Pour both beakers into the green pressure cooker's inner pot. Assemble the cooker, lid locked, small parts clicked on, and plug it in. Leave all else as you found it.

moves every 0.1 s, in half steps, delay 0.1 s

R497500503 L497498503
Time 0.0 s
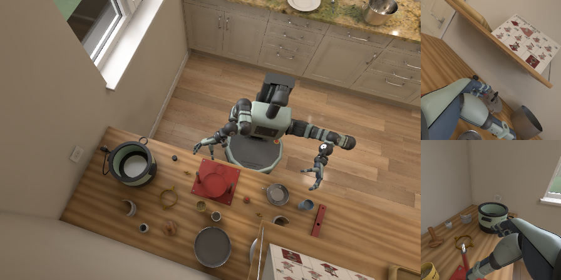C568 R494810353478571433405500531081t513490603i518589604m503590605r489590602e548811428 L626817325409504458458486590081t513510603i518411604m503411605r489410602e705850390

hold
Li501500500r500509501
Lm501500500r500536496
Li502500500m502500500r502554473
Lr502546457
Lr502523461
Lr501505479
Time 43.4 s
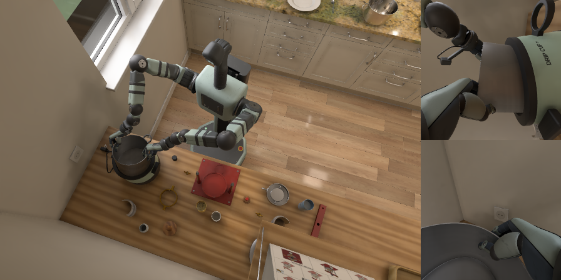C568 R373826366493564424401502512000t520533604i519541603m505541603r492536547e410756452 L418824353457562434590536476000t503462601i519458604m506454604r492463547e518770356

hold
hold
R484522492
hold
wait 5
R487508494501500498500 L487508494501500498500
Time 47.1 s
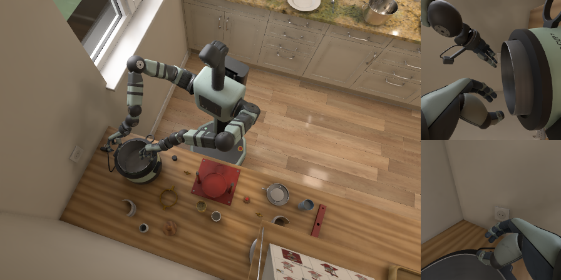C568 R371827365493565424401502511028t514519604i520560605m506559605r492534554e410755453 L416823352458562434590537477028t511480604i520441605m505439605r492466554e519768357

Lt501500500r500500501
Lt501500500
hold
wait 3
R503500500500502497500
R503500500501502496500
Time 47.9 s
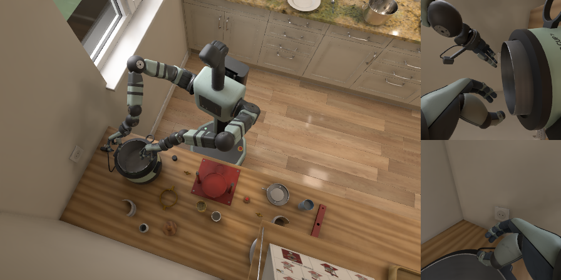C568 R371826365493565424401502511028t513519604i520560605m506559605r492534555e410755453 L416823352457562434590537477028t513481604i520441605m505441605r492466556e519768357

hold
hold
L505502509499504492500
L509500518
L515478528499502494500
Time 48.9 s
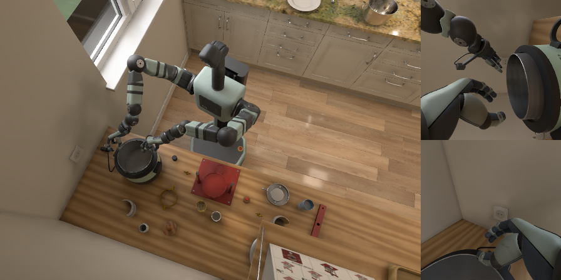C568 R371825367493565425401504512028t513519604i520560605m506559605r492534555e411754455 L420814361460568439591536480031t512483604i520439605m505439605r492466556e522761360

R511442537499500502500t500504500i500495500m500495500 L500478528548474514500
R512440539500500503500 L498484527553474515500
R507446548507496511500t500504500i500495500m500495500 L498488527554474516500
R502456557512492520500t500503500i500495500m500495500 L497492526553474515500
R498480558516488524500t500503500i500495500m500495500 L496496523544478513500
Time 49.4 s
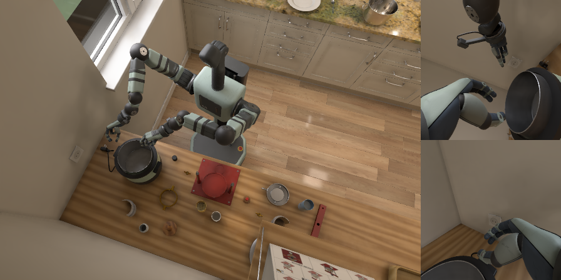C568 R373812376492566425401500511020t513523604i520555605m506555605r492534555e415749469 L420810369461585464586547518031t512483604i520439605m505439605r492466556e519762361

R497502554516488524500t500503500i500495500m500495500e487520554 L496500520535484511500
R495516550515488523500t500503500i500495500m500495500e445570569 L497502516531486510500
R500528541511484525500t500503500i500495500m500495500e424612580 L496506515534486510500
R511542527504478524500t500504500i500495500m500495500e427634572 L493512518536488509500
R524554512498474524500t500504500i500495500m500495500e438660568 L493514520536488509500
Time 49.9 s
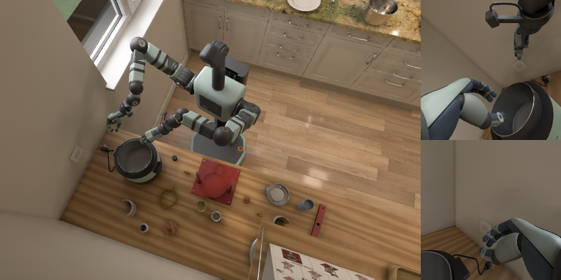C568 R371813390485572432402478498009t513527604i520548605m506547605r492534555e407760486 L418810374457589488577544547031t512483604i520439605m505439605r492466556e516765361

R534554494494474523500t500504500i500495500m500496500e454670555 L495518519535486511500
R539554478491476521500t500504500e471658535 L493522518534488510500
R529546475492482516500t500504501 L494524513528490507500
R517536480494488513500t500504500 L495522506520492504500
R510520488t500505500 L497514503512496502500
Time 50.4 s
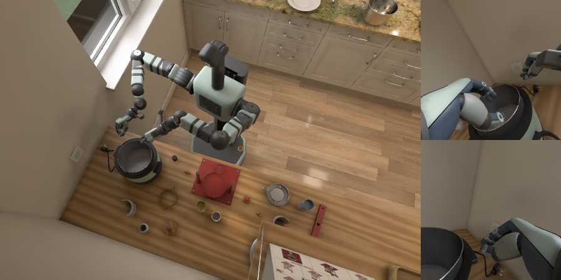C568 R378826388487566426410460480000t513532604i520542606m506542605r492534555e397797498 L415815380450586510567532566031t512483604i520439605m505439605r492466556e514772358

R505508497t501510496i499495498m499495497 L500506503504498501500
Rt503526487i496487494m498487493r500500498
Rt503524488m498488493
Rt502521489i496490495m499490494r500500497 L504498501
Rt500505498i497498499m500498499
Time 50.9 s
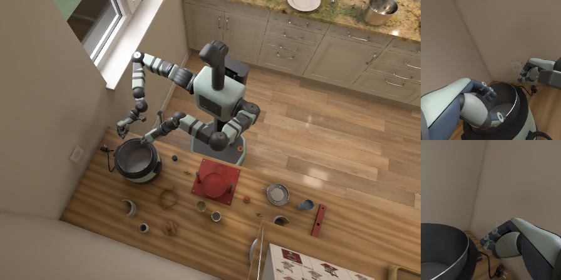C568 R379829386487565425412457478000t514539603i522539605m505539604r492534554e397799498 L414817380449585513566529570031t512483604i520439605m505439605r492466556e513773358

Rt499499500i499501500m499501500r500500498
Rt500498500r500500498
Rr500500498
Rr500501498
Rr500501499
L500500500
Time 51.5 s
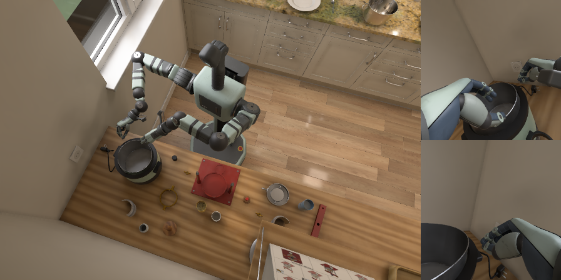C568 R379829386487565425412457478000t513537603i521542605m504541604r492535550e397799498 L414817380449585513566529570031t512483604i520439605m505439605r492466556e513773358

Rr500500501
hold
L504498501
hold
R501496498 L508498496
R495490488504496495500e494466479 L518500481502494501500
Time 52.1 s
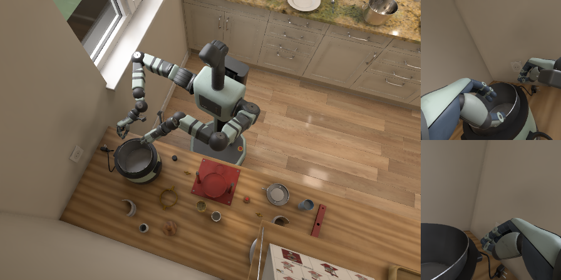C568 R379829386487565425412457478000t513537603i521542605m504541604r492535551e397799498 L414818380449585513566529570031t512483604i520439605m505439605r492466556e512773358

R486480476507494488500e494440466 L532502459504486501500
R477468462510490482500 L549504432507480504500e538512467
R468460448512488476500 L563506412507474504500e553516458
R463454428517486473500 L574510398509472505500
R463452412519488474500 L577510392509470505500
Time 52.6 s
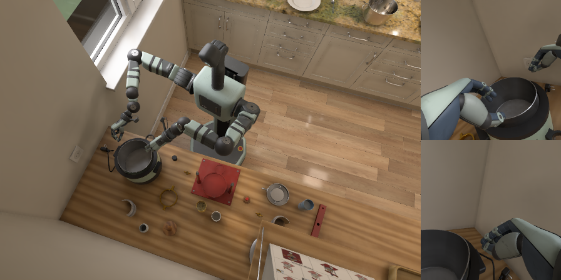C568 R374824379500570429410470470000t513537603i521542605m504541604r492535551e396784490 L423819367446583510555527579031t512483604i520439605m505439605r492466556e521775352

R475460411518494484500 L579510389510470503500
R485470420518498494500 L578508390509470502500
R490478443513500497500 L579508392509470502500e571522473
R494484466508500496500 L578508393509468505500e569526477
R497490487 L577508392509468505500e567524482
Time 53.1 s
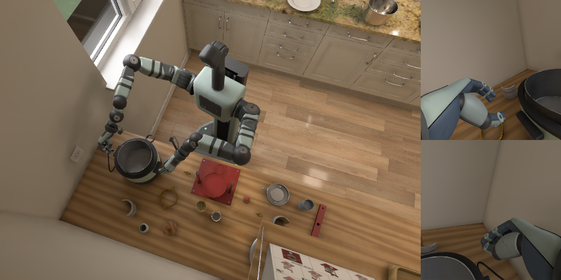C568 R367816358514579441408488462000t513537603i521542605m504541604r492535551e400766464 L442821338441581501531521593031t512483604i520439605m505439605r492466556e541779343

R500494497502500501500m500500501 L577508392510468503500e564520488
L578510390510468503500e559522492
L578510390509468502500e554520495
R503500503 L578508388507470504500e542518496
L576508389509470505500e538518498
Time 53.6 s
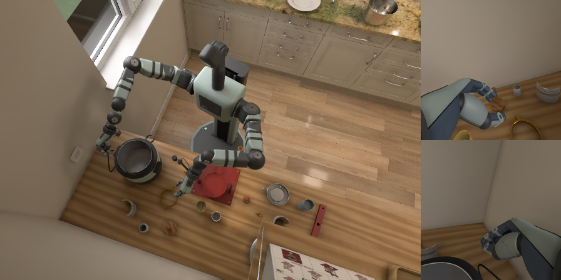C568 R367815356515580442408489462000t513537603i521542605m504541605r492535551e401765461 L462824309440579492503513599031t512483604i520439605m505439605r492466556e557784340

L578510390509470505500e530516499
L575508394509470502500e517516498
L568506403507470504500e504510498
L558506418507474504500
L543504439506480502500
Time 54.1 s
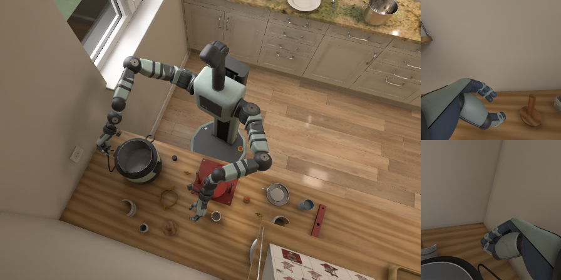C568 R367815356514580442408489462000t513537603i521542605m504541605r492535551e401765461 L481826280440578482476504597031t512483604i520439605m505439605r492466556e565788340

L529500462502486501500
L513500485
L504500498500498500500
L500498503
Ri499499500
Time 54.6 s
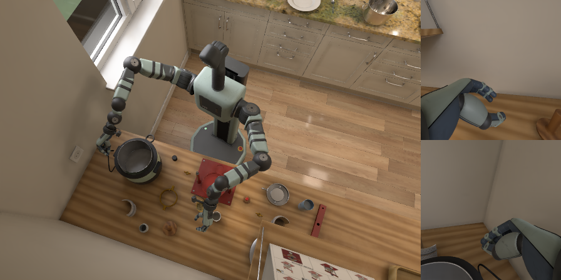C568 R367815356514580442408489462000t513537603i521542605m504541605r492535551e401765461 L487827270442578478466501594031t512483604i520439605m505439605r492466556e564788340

hold
hold
R500498503m500500499 L500498503
L499498504
Ri500498499
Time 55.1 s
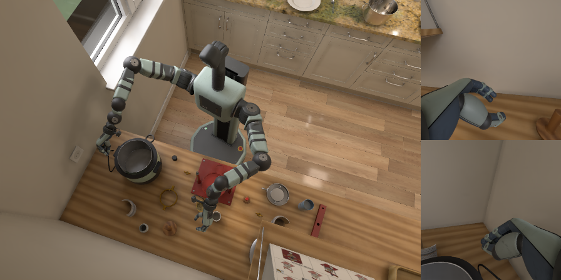C568 R367815356514580442408489462000t513537603i520542606m504541605r492535551e401765461 L487827270442578478466501594031t512483604i520439605m505439605r492466556e564788340

R500500503
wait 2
Rt500498500i501502501m500501501
Rt499486503i501515503m500508503r500497506
Rt499473504i502530503m500524505r500498525
Rt499461501i497541498m499540502r498525549
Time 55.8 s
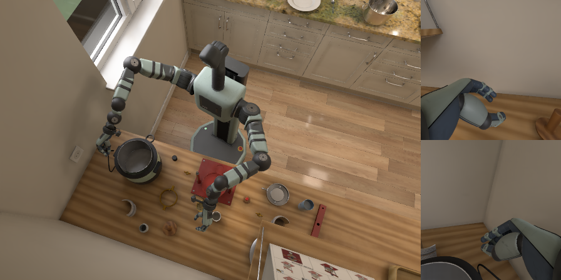C568 R366815356514580442408489462004t513531604i522549607m504545606r492533554e401765461 L487827271442578478466501594031t512483604i520439605m505439605r492466556e564788340

Rt501466498i496534497m499538499r497549545
Ri497518497r497557526
Rt501487497i497511497m500510497r500539505
Rm500506498r501514499
Rr501505499
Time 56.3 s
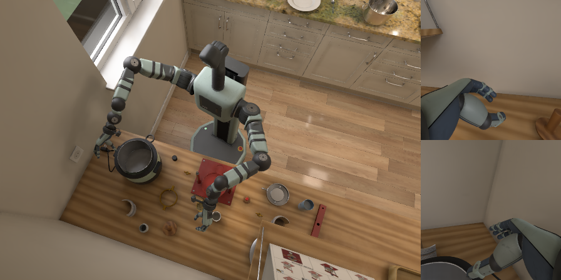C568 R366815356514580442408489462081t513492604i518587605m503586606r489587603e401765461 L487827271442578478466501594031t512483604i520439605m505439605r492466556e564788340

hold
hold
hold
Rr500501500 B500500503
B498499511
B496498523
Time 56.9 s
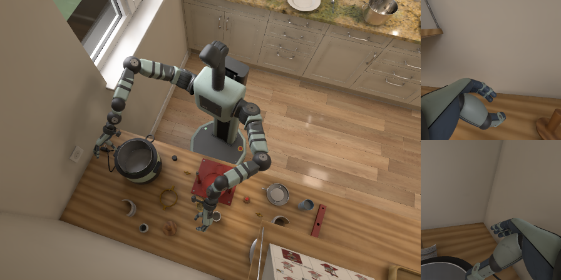C568 R367815356515580442409489461081t513489603i517589604m503589605r490590602e401765461 L487827270442578478466501594031t512483604i520439605m505439605r492466556e564788340

R503496503 B495497535
B493496547
B491496557
B490495565
B490494572
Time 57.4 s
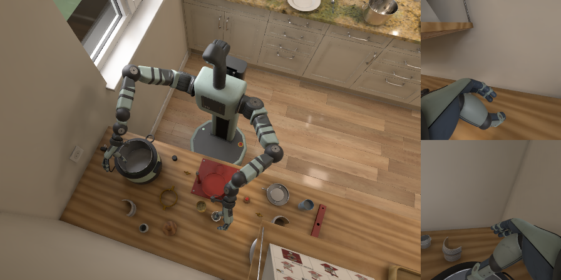C568 R384815337524580445416489447081t513489603i517589604m503589605r490590602e402765448 L517827272446578469451501587031t512483604i520439605m505439605r492466556e579788350

B489493577
B488493580
B488493581
B488493581
B488494577
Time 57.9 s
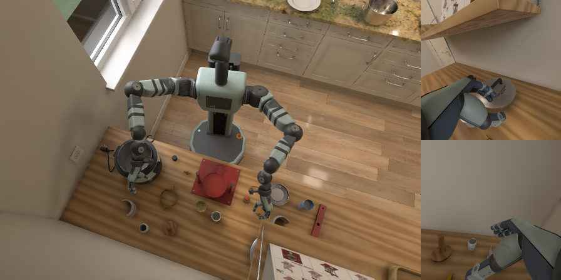C568 R422815311538580454434489426081t513489603i517589604m503589605r490590602e407765423 L568827285457578455429501570031t512483604i520439605m505439605r492466556e605788378

B489494572
B490495565
B492495557
B493496547
B495497536
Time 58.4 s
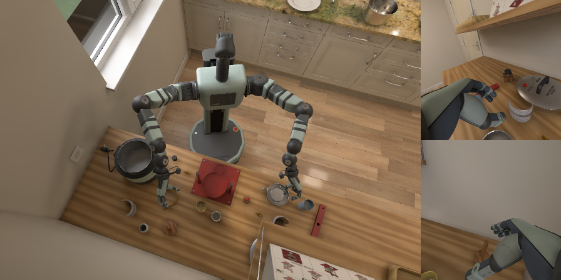C568 R459815298548580464453489412081t513489603i517589604m503589605r490590602e419765403 L606827308469578446414501552031t512483604i520439605m505439605r492466556e621788408

B496498524
B498499511
hold
hold
hold
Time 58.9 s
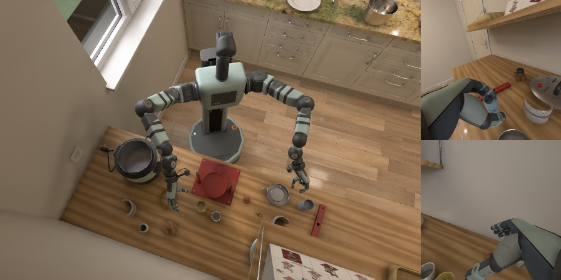C568 R468815297550580467459489410081t513489603i517589604m503589605r490590602e423765397 L615827315472578444411501546031t512483604i520439605m505439605r492466556e625788418

hold
hold
hold
hold
hold
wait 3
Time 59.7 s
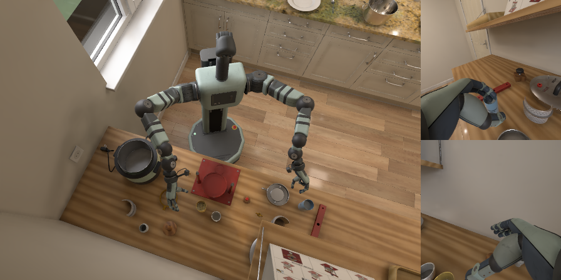C568 R468815297550580467459489410081t513489603i517589604m503589605r490590602e423765397 L615827315472578444411501547031t512483604i520439605m505439605r492466556e625788417

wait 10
R500502503t500503501i500498501m500497500r500498500
R502516504501496496500r500497500
R502536504499490492500
R502564504500480487500
R501588506501474480500
R502606504502470473500
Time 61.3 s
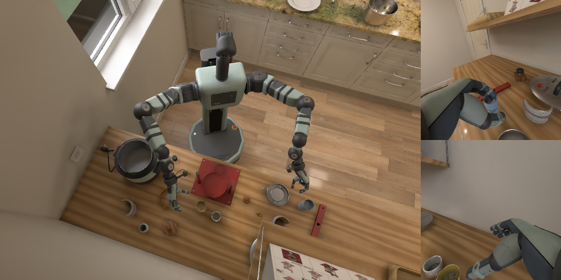C568 R469822297556578471465491407081t513492604i517587605m503587605r490587602e420770396 L615827315472578444411501547031t512483604i520439605m505439605r492466556e625788417

R507614501503470468500
R516608500501474470500
R523594501502480476500
R524566502500488484500
R524538502499494492500
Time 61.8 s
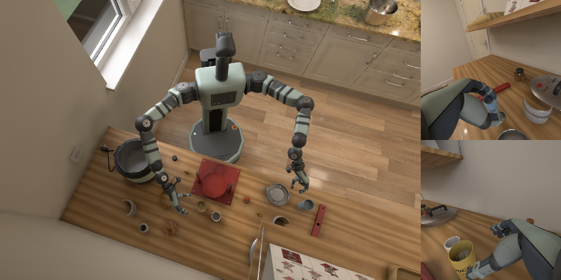C568 R473851297579561490488500401081t513492604i517587605m503587605r490587602e417791389 L614827314472578444411501547031t512483604i520439605m505439605r492466556e625788417

R514516502
R506504502
hold
hold
hold
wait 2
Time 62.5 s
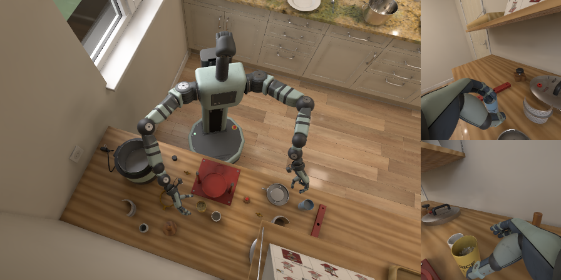C568 R476855297580559491489500401081t513492604i517587605m503587605r490587602e419795387 L615827315472578444411501546031t512483604i520439605m505439605r492466556e625788418

R502496501
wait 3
R513508506
R526520506
R536526504
R533528501500500497500
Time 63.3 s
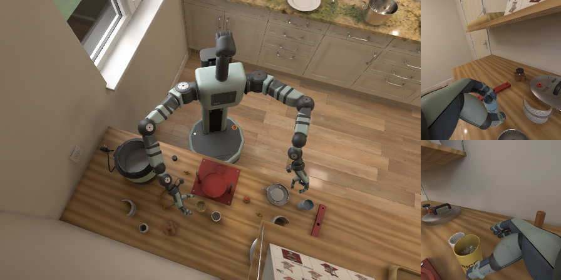C568 R477856297580559491489500401081t513492604i517587605m503587605r490587602e420796386 L615827315472578444411501547031t512483604i520439605m505439605r492466556e625788418

R533526501
R527524502500500500500
R528522500
R527522499
R526520500
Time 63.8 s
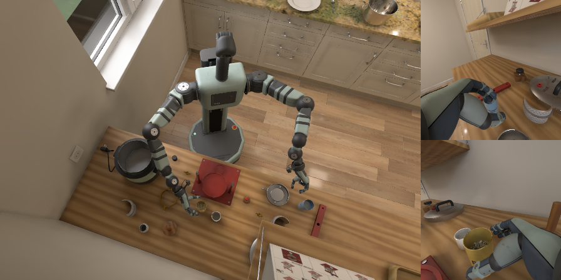C568 R486864297581558491489500401081t513492604i517587605m503587605r490587602e425800382 L615827315472578444411501547031t512483604i520439605m505439605r492466556e625788418

R523518501
R514510502
hold
hold
Rt500504501i500499501m500499500r500498500
Rt500507501i500495501m500495500r500495500
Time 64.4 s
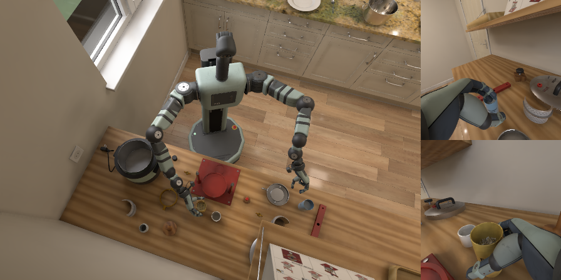C568 R491868297581558491489500401081t513492604i517587605m503587605r490587602e429802380 L615827315472578444411501547031t512483604i520439605m505439605r492466556e625788418

Ri500496501
Rt499505500i500498500m500495500r500495500
Rt499503500i500502499m500495500r500495500
Rt499503500m500495500r500495500
Rt500504500i501507498m500495500r500495500
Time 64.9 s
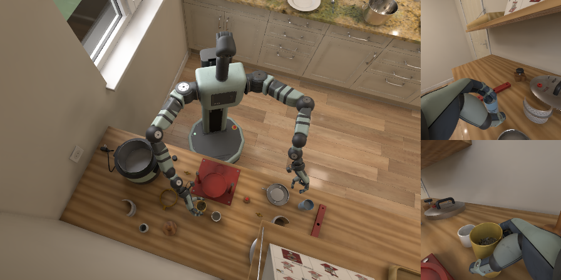C568 R491868297581558491489500401069t513499605i517580607m503581605r490582602e429802380 L615827315472578444411501546031t512483604i520439605m505439605r492466556e625788418

Ri501508498m500495500r500495500
Rt500503500m500495500r500495500
Rt500503500m500495500r500495500
Rt500503500m500495500r500495500
Rt500503500m500495500r500495500
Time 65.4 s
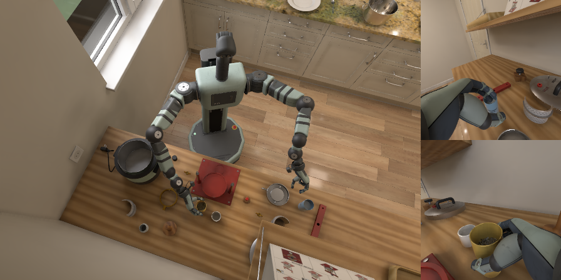C568 R491868297581558491489500401063t512504605i518587605m503573605r490573602e429802380 L615827315472578444411501547031t512483604i520439605m505439605r492466556e625788418

Rt500503500m500495500r500495500
Rt500499500m500499500r500499500
Rt501512499i499493502m500497499r500505500
Rt502527496i499485503m500493498
Rt503537492i499479503m500490498
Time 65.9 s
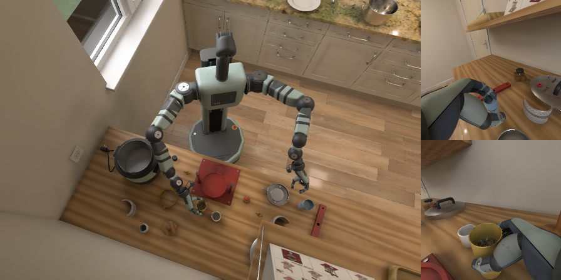C568 R491868297581558491489500401060t513506605i518586605m504570605r490569602e429802380 L615827315472578444411501547031t512483604i520439605m505439605r492466556e625788418

Rt501531493i500483502m500486497
Rt501532491i500485500m500480496r500498500
Rr500496500
Rt502533490i500488499
Ri500491500
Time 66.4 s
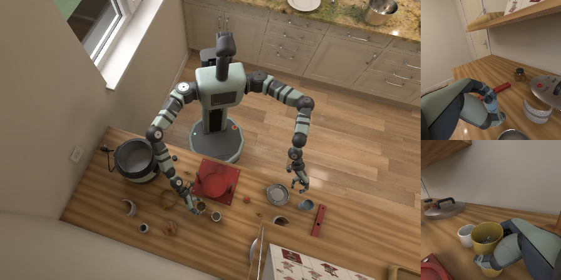C568 R491868297581558491489500401048t513512605i517573607m503571605r490572602e429802380 L615827315472578444411501547031t512483604i520439605m505439605r492466556e625788418

Rr500495500 Lt500503501i500496501m500498500r500500501
Lt500511502i500487502m500491502r500501511
Lt500521501i499480501m499481502r499492532
Lt500524498i498477498m498476500r498462545
Rt499532490m501480496 Li498484497m498480498r498448535
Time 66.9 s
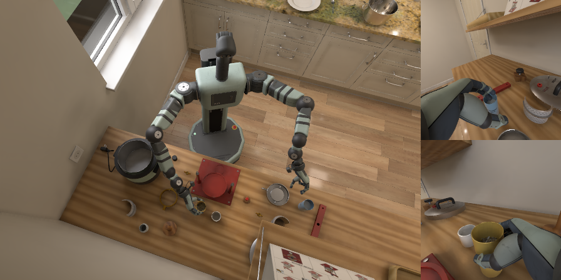C568 R491868297581558491489500401047t514512605i517573607m502572605r490571602e429802380 L615827315472578444411501547052t512493606i520427607m505430607r491468568e625788418

Lr499453516
Lr500473501
Lr500488499
Lr500495499
hold
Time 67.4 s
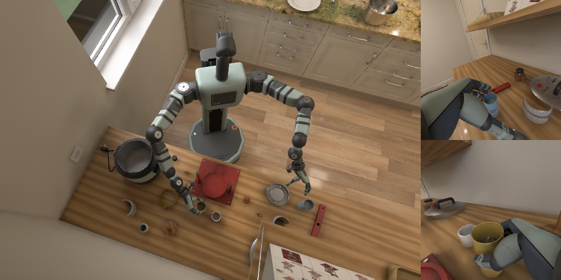C568 R491868297581558491489500401047t513512604i517573607m503571605r490571602e429802380 L615827315472578444411501547081t512510603i518411604m503410605r490412603e625788418

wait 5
Rt499533490
hold
hold
hold
hold
